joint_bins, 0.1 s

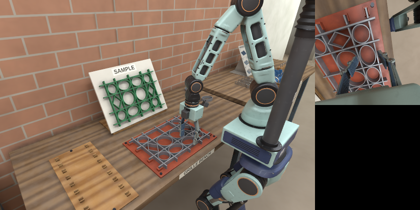R joints -29 18 17 141 -13 23 -33, 243 212 50, 0 0 -100, -100 0 0, 74. Torso joints 382. Base. Camera -234 847 650, 66 -59 -48, -67 -75 0

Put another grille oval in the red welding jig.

130 126 129 128 129 129 126 147 128 128 128 128
